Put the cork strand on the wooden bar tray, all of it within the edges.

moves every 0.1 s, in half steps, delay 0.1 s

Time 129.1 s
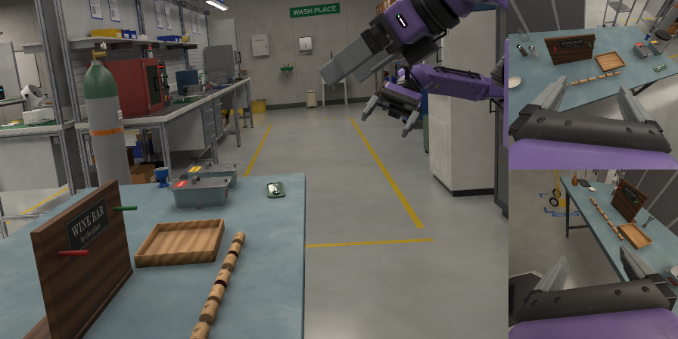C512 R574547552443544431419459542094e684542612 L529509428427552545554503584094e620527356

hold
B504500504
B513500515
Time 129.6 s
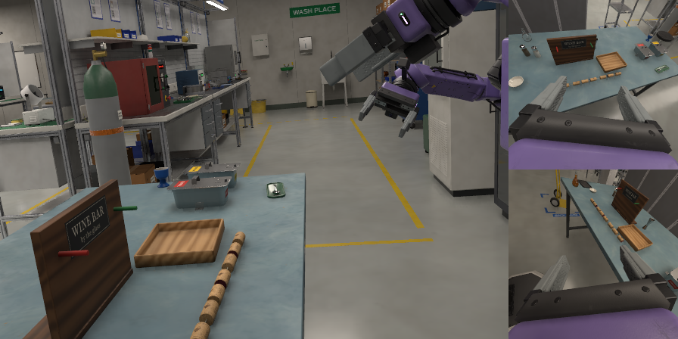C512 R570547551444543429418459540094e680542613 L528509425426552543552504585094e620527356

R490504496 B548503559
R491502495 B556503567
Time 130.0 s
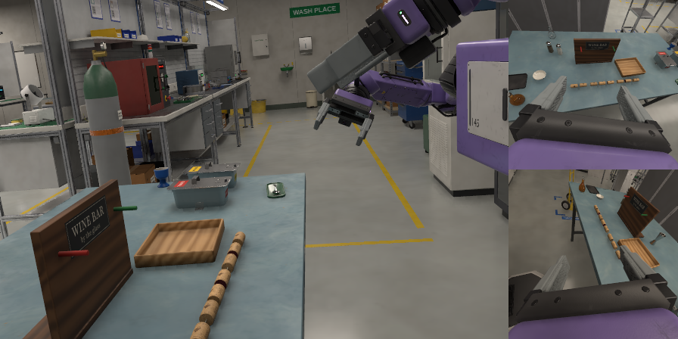C512 R534547533460544420412459522094e628542616 L519509401419552527534504594094e624527352

B561504575
B556504569
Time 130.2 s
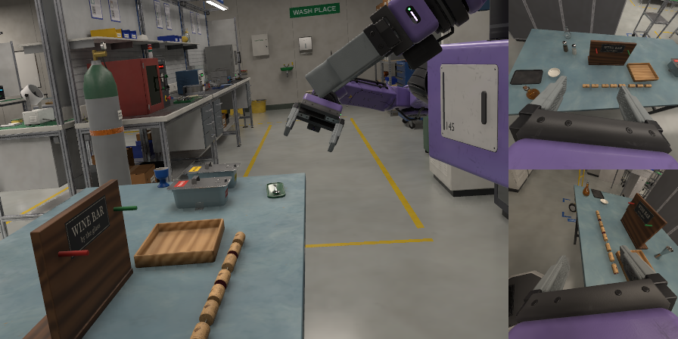C512 R521547523466544417410459515094e614542615 L517509391417552520526503596094e625528351

B549503560
B539502547
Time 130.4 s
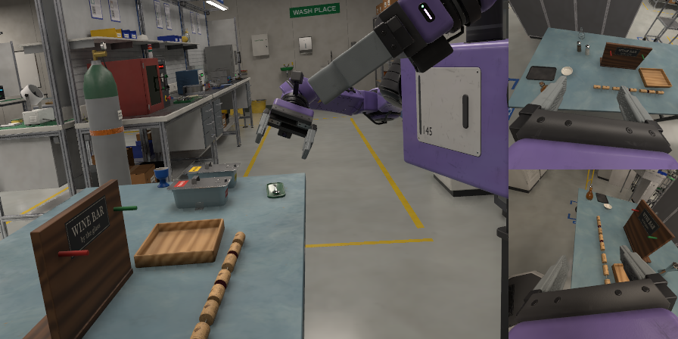C512 R504547507477544413409459504094e579542609 L515510376415552511514503599094e629528349

B527501532
R506498505 L504496504 B514501517
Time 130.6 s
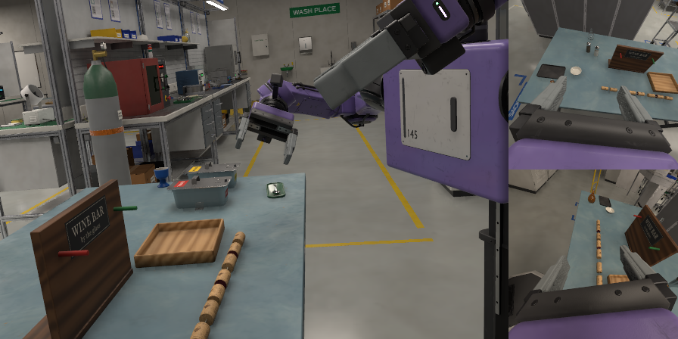C512 R497547500481544412409459499094e567541605 L514510369415552506509503600094e629528349

L503496506
hold
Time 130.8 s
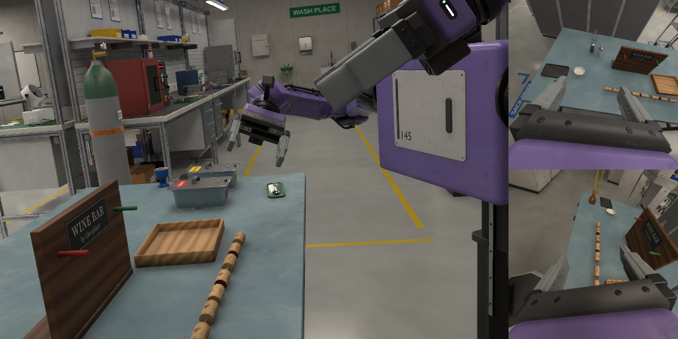C512 R495547499482544412409459498094e565542604 L514510368415552506509503600094e629527348

R504498504
hold
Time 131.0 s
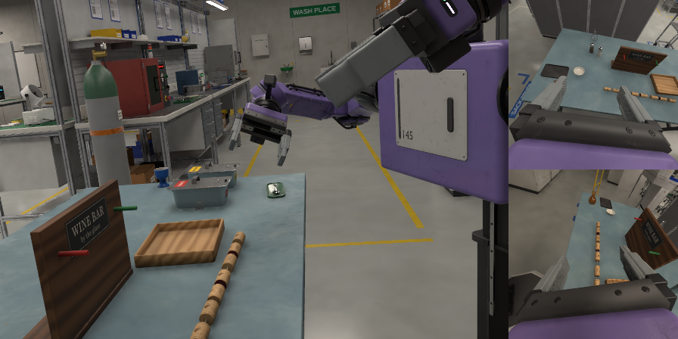C512 R496547500482544412409459499094e565542604 L515509369415552506509504600094e629527348

hold
B500500500
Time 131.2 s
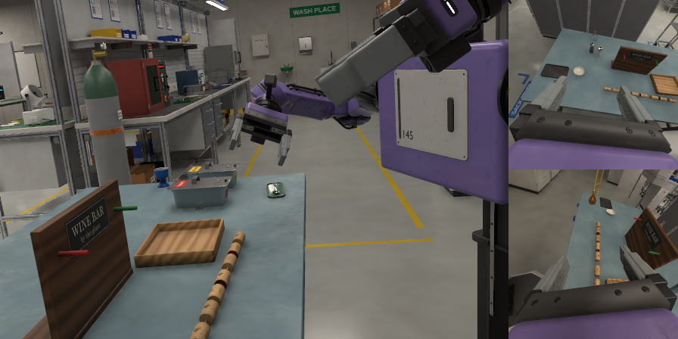C512 R496547500482544412409459499094e566542604 L515509368415552505509503600094e629527348

R501494496497498500500
R501482487490496502500
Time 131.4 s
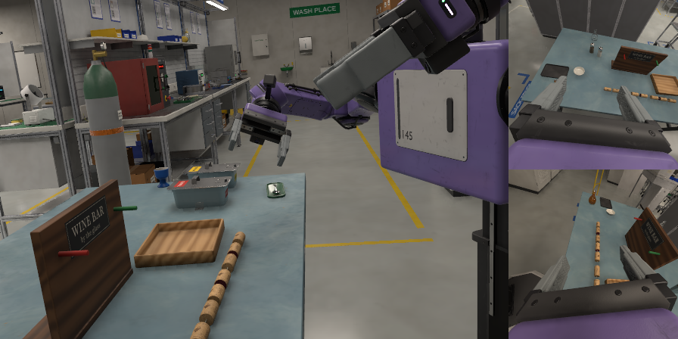C512 R496547500482544412409459499094e566542604 L515509368415552506509503600094e629527348

R499464472482492502500e479484505
R495444458472490504500e466474505
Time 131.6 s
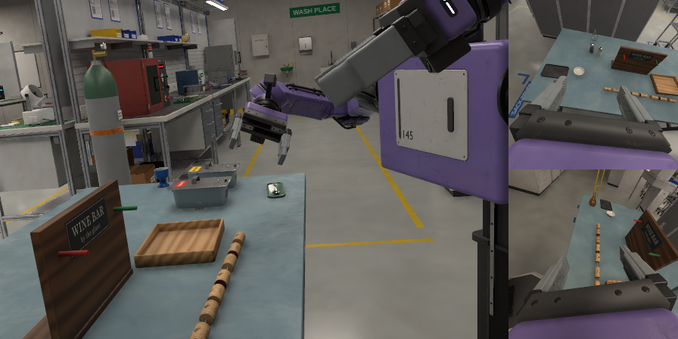C512 R496545498483540410409458499094e564541604 L515509369415552506509503600094e629527348

R489424444463490505500e451458507
R478406437456494506500e438450503
